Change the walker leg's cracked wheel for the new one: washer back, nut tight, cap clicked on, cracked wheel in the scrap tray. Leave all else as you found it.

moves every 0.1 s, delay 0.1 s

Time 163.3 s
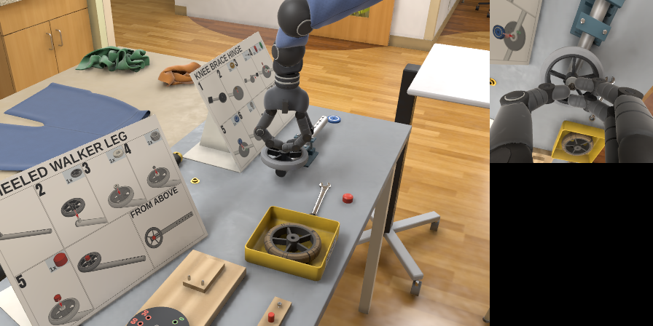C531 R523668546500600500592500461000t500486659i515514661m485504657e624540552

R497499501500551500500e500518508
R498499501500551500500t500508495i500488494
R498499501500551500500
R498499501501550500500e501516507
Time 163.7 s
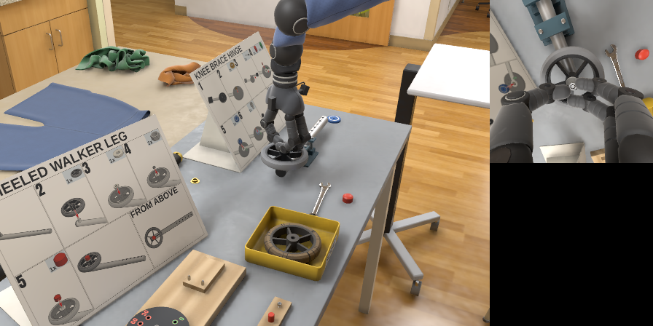C531 R522668548500600500542500409000t500487659i515515661m485504657e625547556

R499499501501550500500
R499499501500551500500e501513505
R500499502500551500500
R500499502500551499500
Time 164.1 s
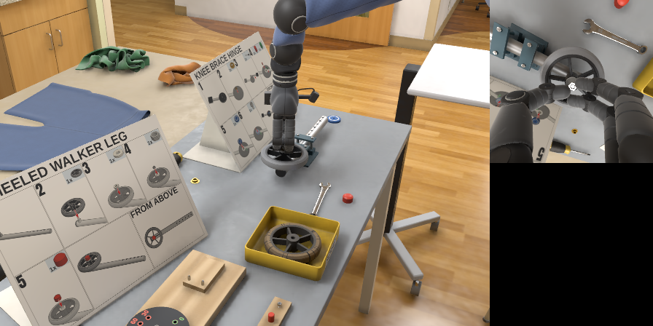C531 R522668549500600500479500402000t500487659i515515661m485504657e626551558

R500499501500551499500e502515506
R501499501501551500500
R501499501501551500500e504513505
R502499500500550500500
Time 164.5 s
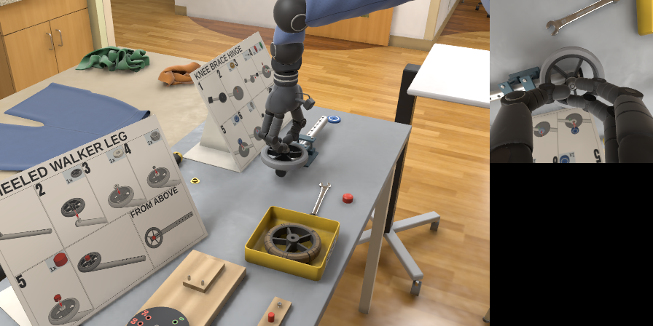C531 R523668550500600500413500450000t500487659i515514661m485504657e628557560

R502499500500550500500e503512504
R502499499500550499500
R502499499501549499500
R502499498501549500500e502510503
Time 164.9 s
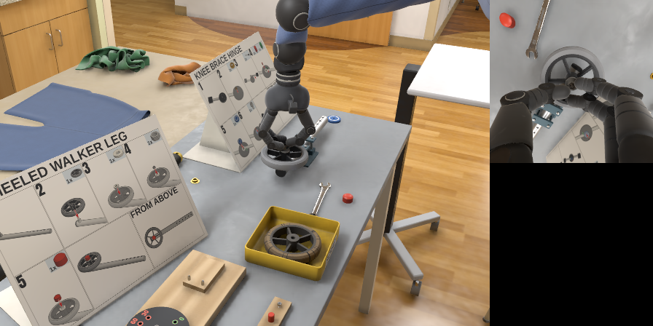C531 R524668550500600500402500520000t500486659i515514661m485504657e629561562

R502499498500549500500
R501499498500540500500
R500499498500521500500
hold
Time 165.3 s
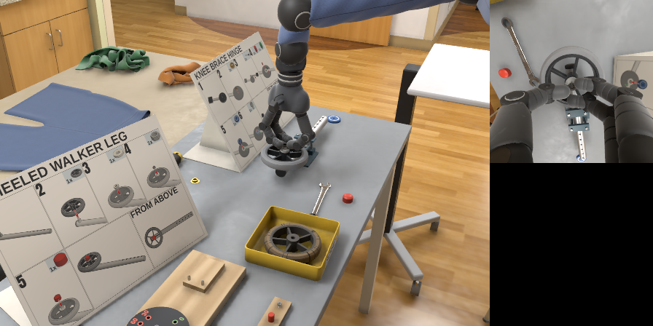C531 R525668549500600500426500567000t500486659i515514661m485504657e631564563

hold
R500498499500500500500
hold
hold
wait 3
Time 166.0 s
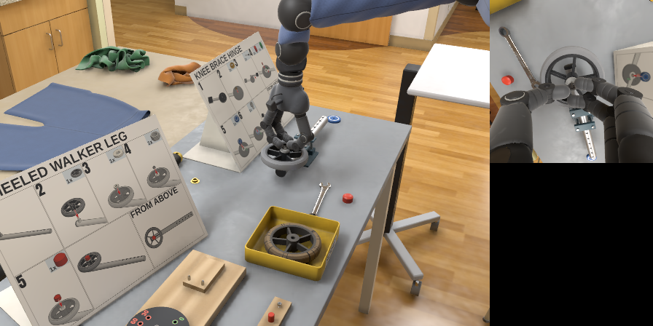C531 R525668549500600499427500568000t500486659i515514661m485504657e631564563

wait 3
R500499499500499500500t500504498i500494497e498498499
R499499499500496500500t500500499i500499500e498494498
R499499500501490500500t500498500i500502500m500502500e496489496
R499499500500483500500t500497500i500503500m500503500
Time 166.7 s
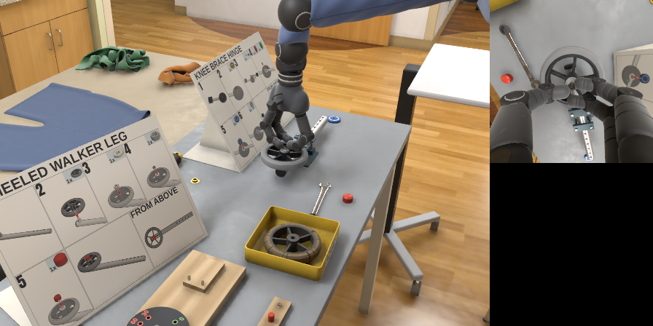C531 R525669549500600500420500560002t500485659i515514661m485505657e630561562

R499499500500473500500t500496500i500505500m500505500
R498499500500465500500t500496500m500509501
R497499500500457501500t500498499i500501499m500509502
R497498499500453501500m500507503
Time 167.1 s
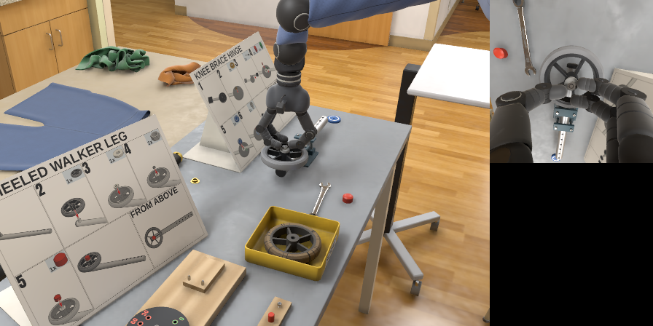C531 R524669550500600499401500510012t500481658i515518661m485514658e629559561

R498498499500451500500t500501500m500504502e495492497
R497498498500451500500
R497499498500451500500e494491496
R497499497500450501500
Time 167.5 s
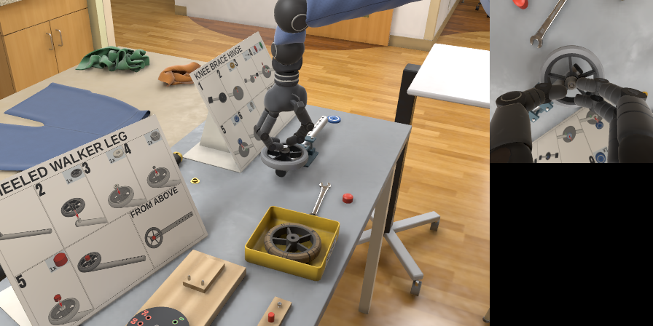C531 R523669550500600499413500450012t500482659i515518660m485516660e627555559

R498498497500449501500e494490495
R498498496500449500500
R498498496500449500500e493488494
R499498495500449501500e495490495
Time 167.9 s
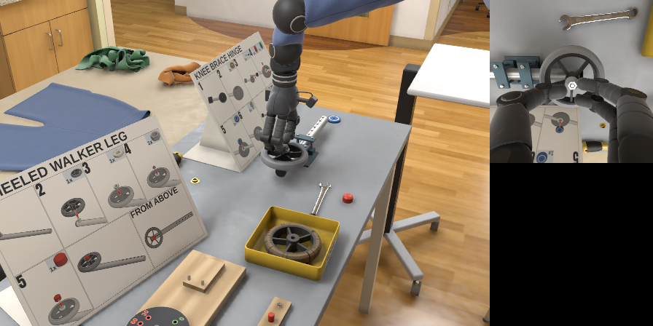C531 R522669549501600500470500405012t500482659i515518660m485516660e625550557

R500498495500449501500e496489495
R500498495500449501500e495489494
R501499496500449500500e495488494
R501498496500449500500e496489494
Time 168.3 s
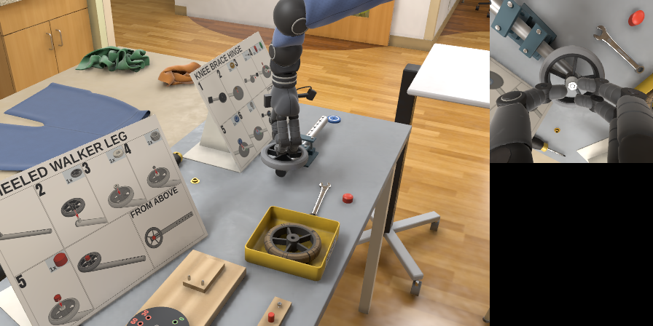C531 R522669547501600500551500414012t500482659i515518660m485516660e624544554

R501498496500449500500e496488494
R502499496500449501500e497489494
R503498496500449501500e498488494
R504498497500449500500e498488493
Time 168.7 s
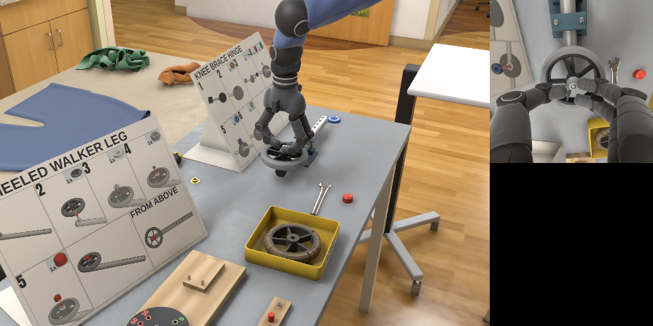C531 R523669546500600500593500462012t500482659i515518660m485516660e623538551

R503498498500449500500e497488493
R503498498499449500500
R504498499499449500500e497487492
R504499499500449501500e497486491
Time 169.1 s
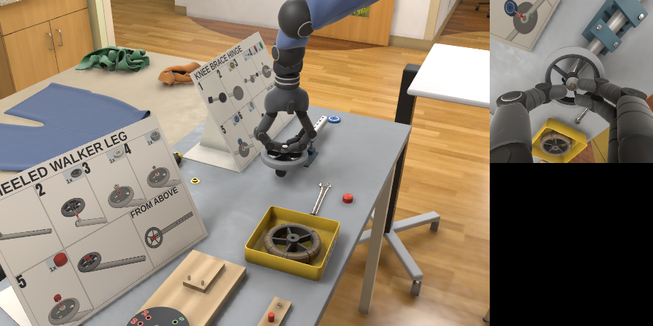C531 R524669546501600500594499535012t500482659i515518660m485516660e622532548

R503498500500448501500e496486491
R503497501500449501500
R503498501500450500500
R502499501500451500500e492488490
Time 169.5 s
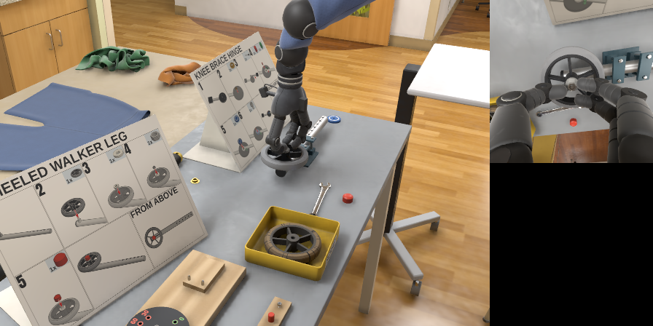C531 R525669547500600501545500589012t500482659i515518660m485516660e621525543

R501499501499458500500
R501498500500476500500
hold
hold
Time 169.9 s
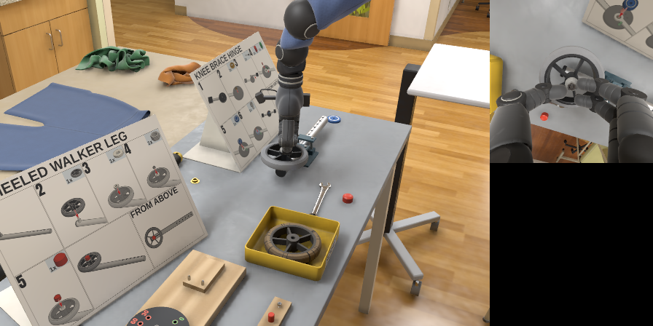C531 R525669548500600500507499600012t500482659i515518660m485516660e619522540

hold
R499499498500502500500t500505500i500495500m500496501e502509506
R499499498500503500500e504512509
R500499499500503500500t500505500i500495500m500495500
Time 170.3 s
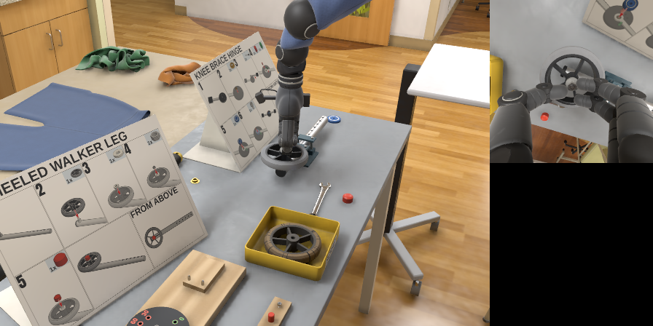C531 R525669548500600500510500599005t500485659i515514661m485513660e620524542

R500498499500503500500t500499500i500500499m500494500
R500498498500503500500i500501499
R500498498500504500500t500501499i500498499m500500499
R500499498500510500500t500505497i500495498m500499498
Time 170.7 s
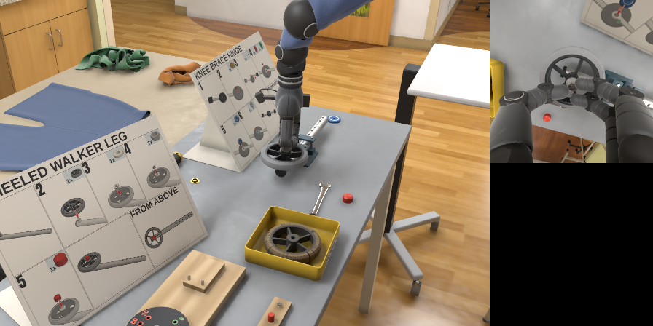C531 R525668547500600500515500599004t500485659i515515660m485509660e621524543

R500499498500517500500t500508496i500492497m500497497
R500499497500527500500t500508495i500491496m500495497
R499499497501536500500
R499499497501543499500
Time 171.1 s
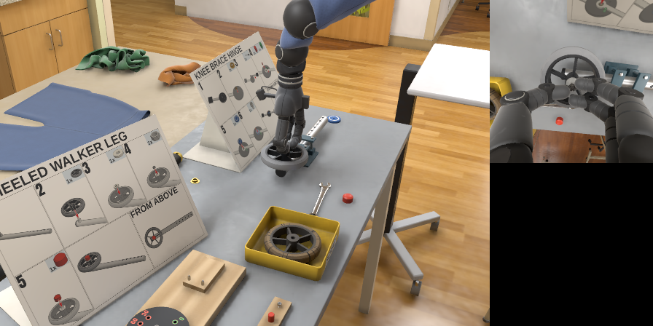C531 R525668547500600500556500583001t500486658i515514660m485505657e622528546

R498499497500548499500t500508495i500490496m500499500e500516509
R497499497500550500500
R497499497501551500500
R497499498500551500500e500518509
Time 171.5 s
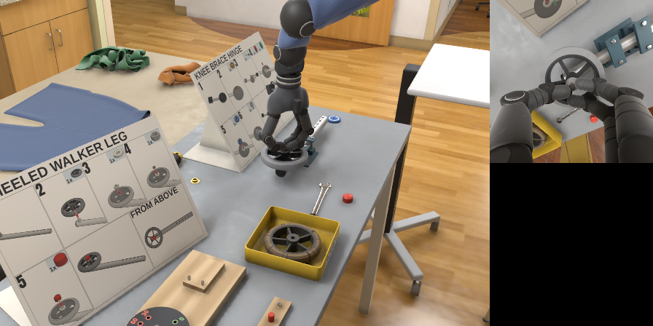C531 R524668546500600501594500534000t500487659i515514661m485504657e623534549

R497499498500551500500
R497499498500551500500
R497499499500551499500e499517508
R497499500500551499500
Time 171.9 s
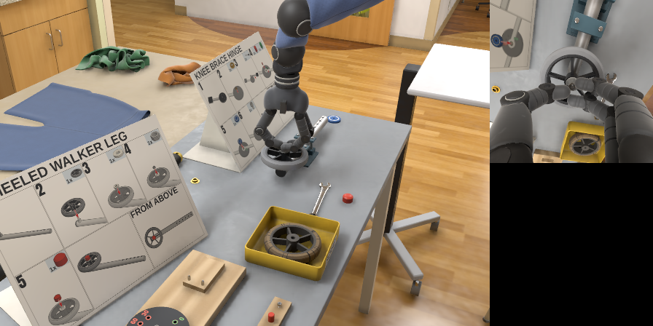C531 R523668547500600500592500461000t500487658i515514661m485504657e624540553

R497500500501551499500
R497499500501550500500e501516507
R497499501500550500500
R498499501500551500500t500508496i500489495m500499500
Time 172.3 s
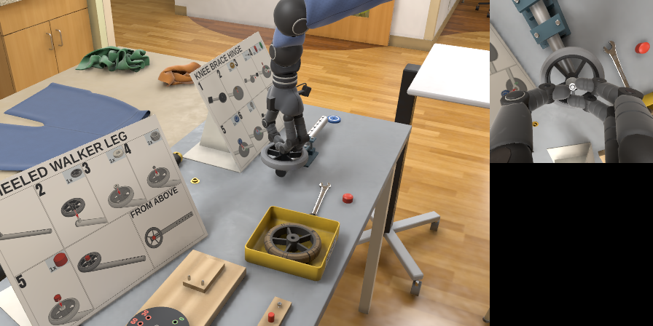C531 R522669548501600500533499406000t500487658i515515661m485504657e624546555

R498499501500551500500e501515506
R499499501501551500500
R499499501501550500500
R499500501500551500500e502515506
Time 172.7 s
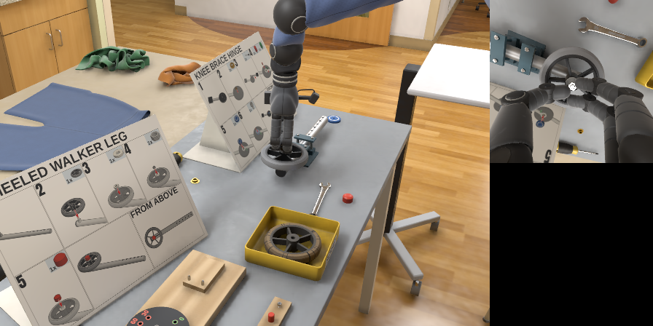C531 R522669549500600500470500405000t500487659i515514661m485503657e626552558

R500500501500551500500
R501500501500551499500
R501500500500551499500e503514505
R501500500501550500500
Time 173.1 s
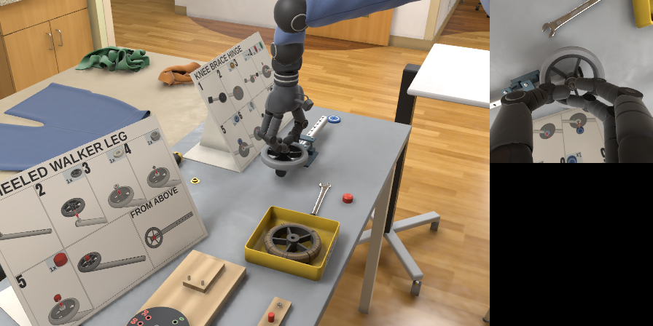C531 R523669550500600499409500458000t500487659i515514661m485503657e627557560

R501499499501550500500
R502500499500550500500e503512504
R502500498500549500500
R502499498501548499500
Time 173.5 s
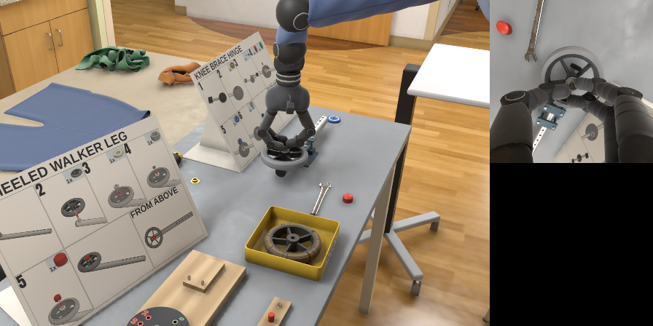C531 R524669550500600499402500520000t500486659i515514661m485503657e630561562

R501500497500549499500e501511503
R501500497500540500500
R500499498501521500500
hold
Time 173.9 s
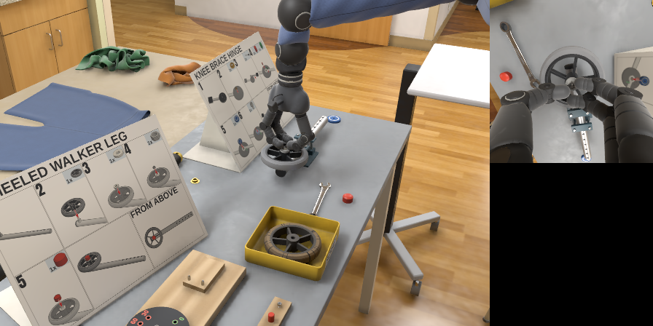C531 R525669549500600500427500568000t500486659i515514661m485503657e630564563

R499500499500501500500
hold
hold
R500499499
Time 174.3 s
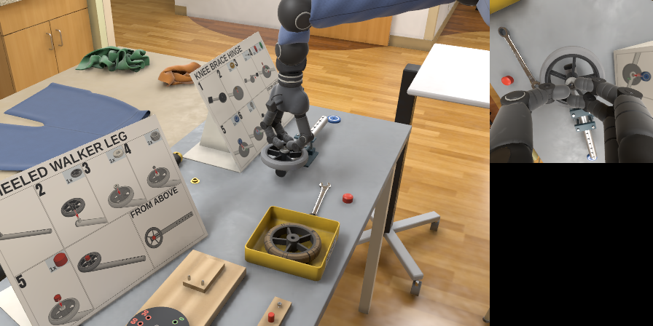C531 R525669549500600499427500568000t500486659i515514661m485503657e631564563

hold
hold
hold
R500498499500500500500
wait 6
Ri500489494
Rt500507496i500491495
R500499499500499500500t500503498i500496498
R499500499500497500500t500499500i500501500e497495498
R499500499500491500500t500498500i500502500m500502500e496492497
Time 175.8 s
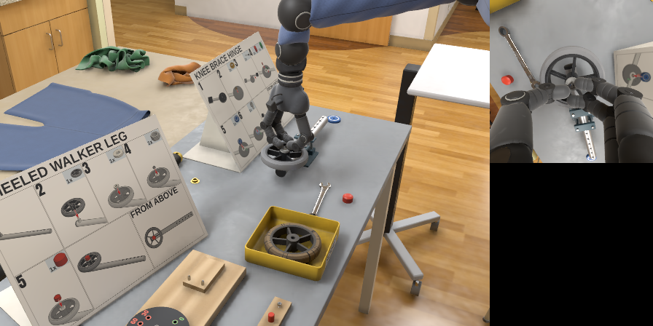C531 R525669549500600499426500567000t500486659i515514661m485503657e631563563

R498499500501484500500t500497500i500504500m500504500
R498499500500475500500t500496500i500505500m500505500
R498499500500467500500t500495500i500503500m500509502
R498499499500459501500i500500499m500509502e497494498
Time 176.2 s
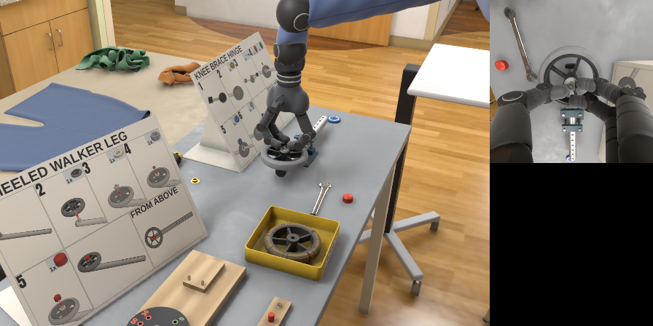C531 R524669550500600500407500538010t500481659i515518661m485509657e629561562

R498498499500454501500t500500499m500507502
R497497499500451501500m500504502e495491496
R497498499500451500500
R497499498500451500500e493490495
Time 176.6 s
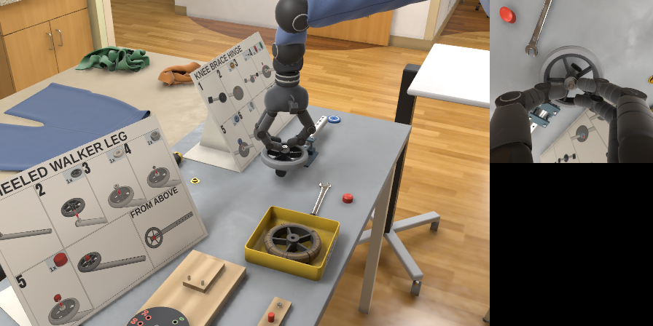C531 R523669550500600500405500470013t500481658i515518660m485516660e628556560

R497498497500450500500m500501500
R498498497500449501500m500501500
R498499496500449501500e495491496
R499498496500449500500e494488494
